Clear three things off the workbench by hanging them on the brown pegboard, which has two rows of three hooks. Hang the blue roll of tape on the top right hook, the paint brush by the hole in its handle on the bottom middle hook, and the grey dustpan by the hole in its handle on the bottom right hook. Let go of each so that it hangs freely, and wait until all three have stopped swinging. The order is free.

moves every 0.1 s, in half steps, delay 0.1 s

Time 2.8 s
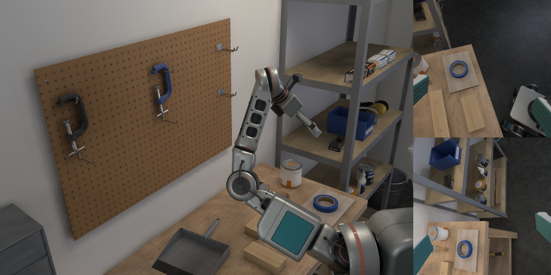C526 R729655582495573568582542460144e796661527 L579655574558575532538510408144e520679518

hold
R501494498 L501494498
R502480496e500478489 L500480496e500476489
R500460496e501458483 L500460496e501456483
R500440496e500440480 L500442496e502436481
R499434497e498434484 L501434498e504430484
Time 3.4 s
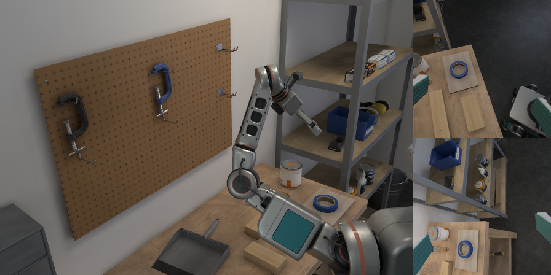C526 R729652582495573568582542460144e796659526 L579652574558575532538510408144e520676517

R499438502e498438488 L501438503e504432491
R499446506e501442494 L499444506e503438493
R499448506e500444496 L499446506e502442496
R500448504e502444496 L498448504e500444496
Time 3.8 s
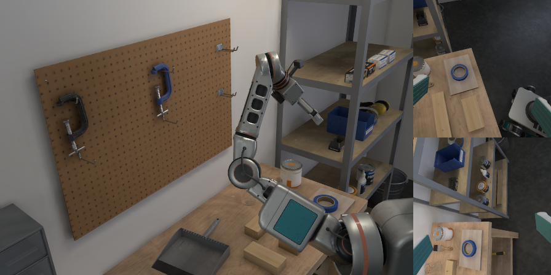C526 R729642581495573568582542461144e796648523 L580642573558575532538510408144e521665515

R499454502e505450498 L499456502e495452496
R500470500e507464499 L499472502e491466496
hold
L500496500
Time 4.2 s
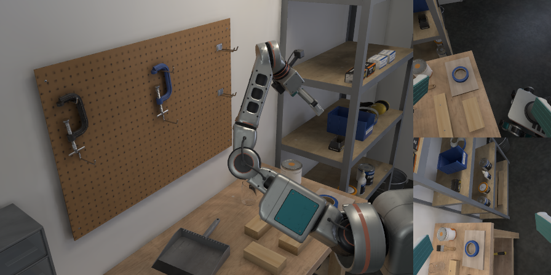C526 R729634582495573568582542460144e796640523 L579634574558575532538510408144e520657514

hold
hold
L474536504503488497460
L448574510509476495460
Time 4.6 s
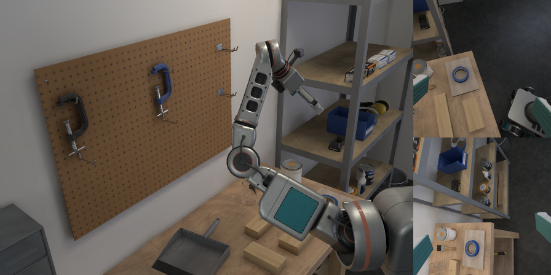C526 R729634582495573568582542460144e796639523 L579634574558575532538510408144e520656514

L423606513511468494460
R496498500 L415614511512466492460
L415616510509468493471
L416616508508472492500
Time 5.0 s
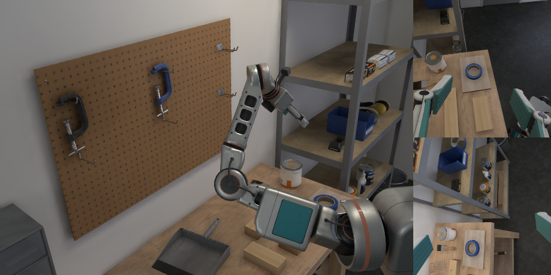C526 R729634582495573568582542461144e796639523 L568650576554571546553514417085e510670506

L413616506507474494500
R500500500 L409618505505476493500
L407616504505478493500
L408616502505480493500
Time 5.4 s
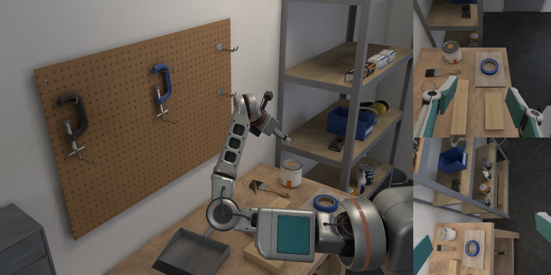C526 R729634582495573568582542461144e796639523 L554669577549567556566515426075e503686489

L409612500503482493500
L409612500503484493500
L407610499503486493500
Re499500502 L406614501503486493500e509530417
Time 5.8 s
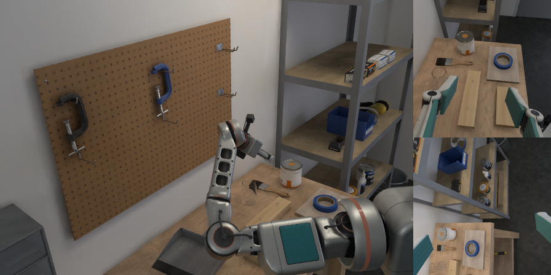C526 R729634582495573568582542461144e796639523 L539687577546563563573513433075e501695470

L405614499501486492500
L403614498501488494500
L401614497501488494500
L401614497501488494500
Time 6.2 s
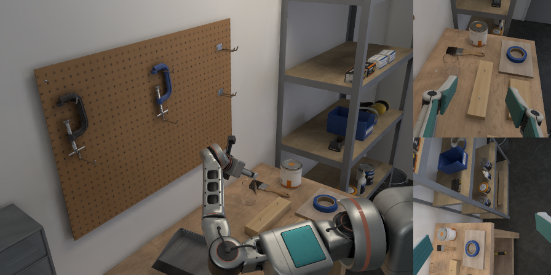C526 R729634582495573568582542461144e796639523 L524705577544560566578511439075e503699458

L401612497499490493500
L404610496499492493500e504512491
L404610496498492495500e501512498
L402610495500492496500e498514510
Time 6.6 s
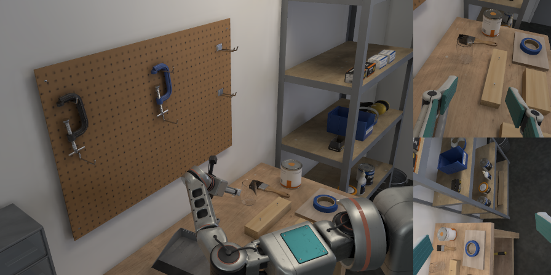C526 R729634582495573568582542461144e796639523 L508723577543559568582507442075e504700453

L402612495498492495500
L402610495
L406612497497494497500
L414610498497494497500
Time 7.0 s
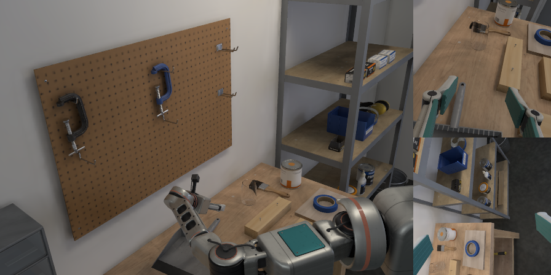C526 R729634582495573568582542461144e797639523 L492741576543558570584504445075e504702455

L433602504
L457592510499496497500
L480586516499496497500
L497578518499496497500
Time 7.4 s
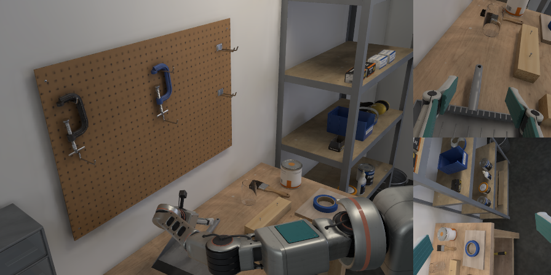C526 R729634582495573568582542461144e797639523 L482758577543557570585501447075e502702463

L505556513
L505530509
hold
hold
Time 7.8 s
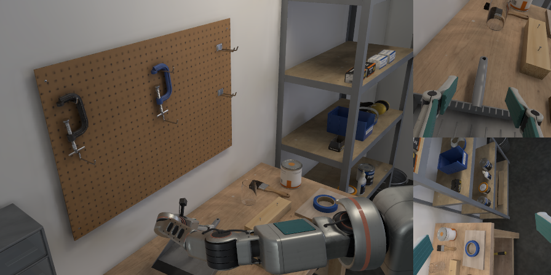C526 R729634582495573568582542461144e797639523 L482766579543557570585500448075e502701468

L500500500
hold
L503514503498500499481
L508538512
L513558521
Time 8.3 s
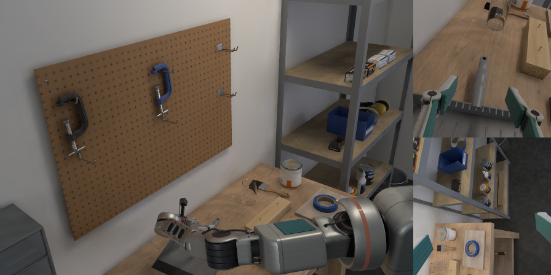C526 R729634582495573568582542460144e797639523 L482767579543557570586500448075e501701469

L513568525
L515564526
L514556523
L515544522
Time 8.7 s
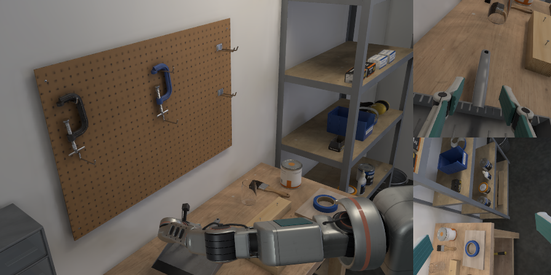C526 R729634582495573568582542461144e797639523 L484776583543557570585499448056e501701476

L511534520
L507522514
L505512509
hold
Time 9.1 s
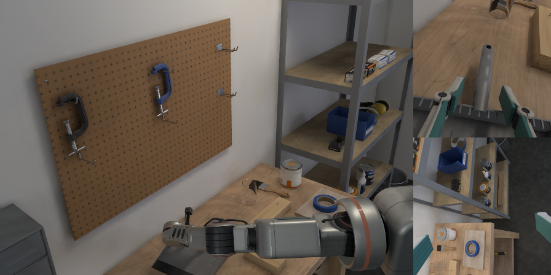C526 R729634582495573568582542461144e797639523 L486783586543557570585499448056e501702482

hold
hold
hold
L500500500500500500460
L500500500500500500460
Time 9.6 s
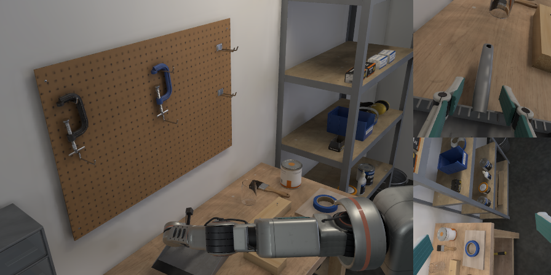C526 R729634582495573568582542460144e797639523 L487783586543557570585500448056e501702482

L500500500500500500460
hold
L500500500500500500460
hold
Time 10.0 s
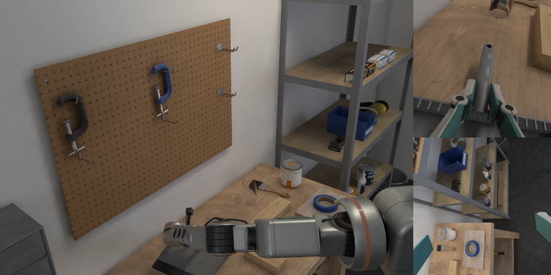C526 R729634582495573568582542461144e797639523 L487783586543557570585500448021e501702482

L498496499
L496476494509500495500
L492454488518500488500
L487434479527500483500
L484422476532500481500
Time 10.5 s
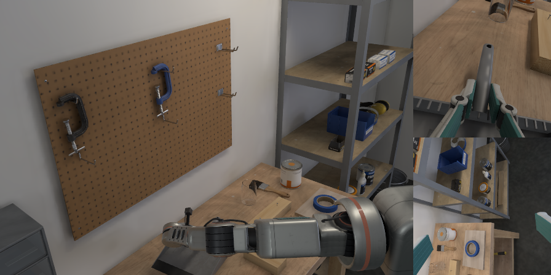C526 R729634582495573568582542460144e797639523 L486781586544554572585499448021e501702481

L482416471535500480500
L478412465537500479500
L473406456541500476500
L471402451541500474500
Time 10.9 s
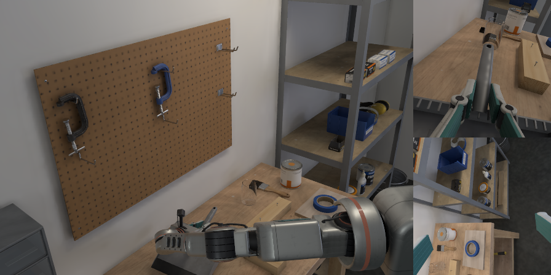C526 R729634582495573568582542460144e797639523 L484768581549534580586500448021e501702476

L469394450539500475500
L471388455535500478500
L478382465529500484500
L487378475521498487500
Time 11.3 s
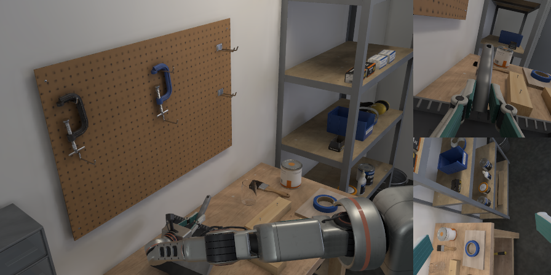C526 R729634582495573568582542461144e797639523 L479752573552509585586499448021e501702472

L503380493515492491500e512494416
L521382511509484493500
L543386536505474498500
L559390556501468498500
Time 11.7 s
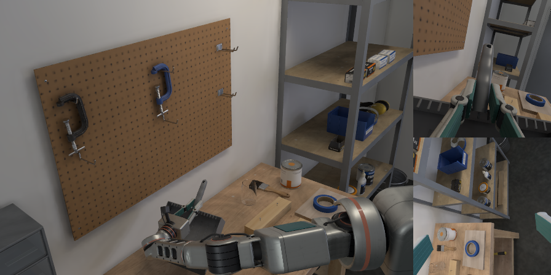C526 R729634582495573568582542460144e796639523 L478733571548497587587499451021e503701461

L571394567498462499500
L577398574496458498500
L581400576496456500500
L583402577496456500500
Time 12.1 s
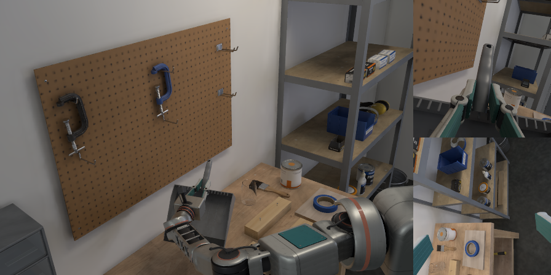C526 R729634582495573568582542460144e796639523 L488715581530496595595499469021e507699446

L583406577496456500500
L583412577496456498500
L583418577496456498500
L584418577496456498500
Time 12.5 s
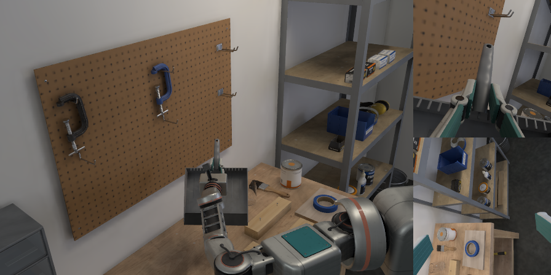C526 R729634582495573568582542460144e796639523 L501700594506499600600498494021e507699445

L584420577496454500500
L584420577496454500500
L584422577496454500500
L584424577496454500500
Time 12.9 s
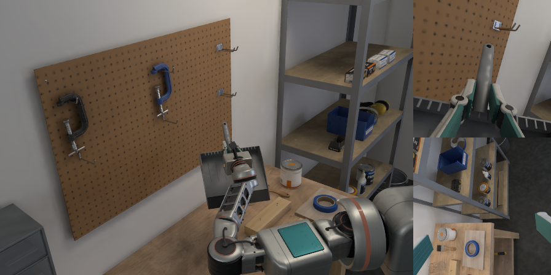C526 R729634582495573568582542460144e796639523 L514687606481501598598498519021e502699462

L586426578496452500500
L589426582496452500500
L595428584496452500500e575428737
L596430587496454500500e602424724
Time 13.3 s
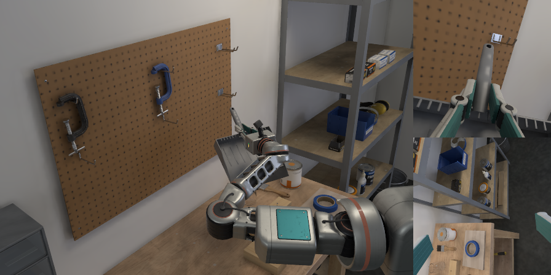C526 R729634582495573568582542460144e796639523 L528675619457503590590498543021e503691497

L592436585497458501500
L581444585497462501500
L552458581497468501500
L516474574497472501500
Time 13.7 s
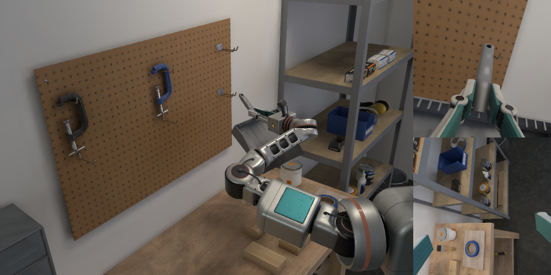C526 R729634582495573568582542460144e796639523 L542665633436504577577499564021e520680530

L478492567498478499500
L453504558498482499500
L453510545
L464512528
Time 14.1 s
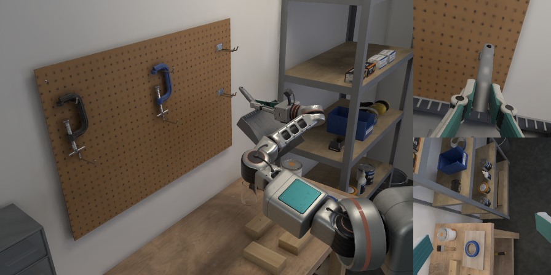C526 R729634582495573568582542460144e796639523 L543662645426505567567499574021e533677543

hold
hold
L496502500
hold
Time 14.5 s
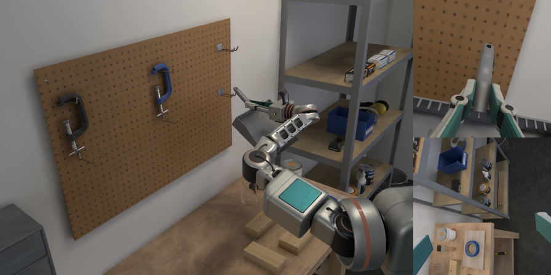C526 R729634582495573568582542460144e796639523 L539663648425505565565500576021e533678544

hold
hold
L497508501500498500500
L494514504
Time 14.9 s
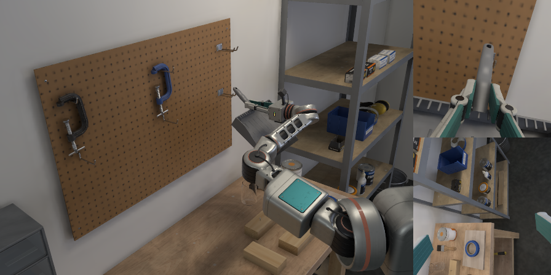C526 R729634582495573568582542461144e796639523 L538663648425505565566500576021e533678544

L493518506
L493518506
L494516504
L494514504
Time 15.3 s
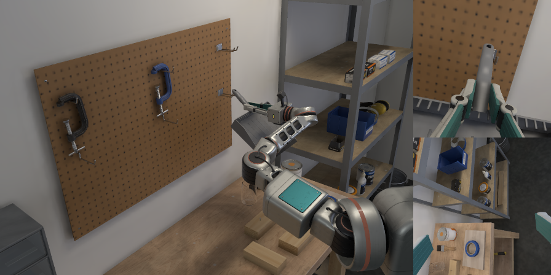C526 R729634582495573568582542460144e796639523 L537666649424505565565500576021e533679544

L494514504
L493516506
L491518507
L491520507
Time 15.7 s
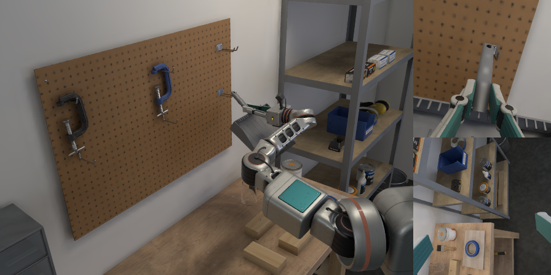C526 R729634582495573568582542461144e796639523 L536669650424505565565500576021e533681544

L490520509503500503500
L489522511507500509500
L486524512514500517500e493516497
L484526513518500523500
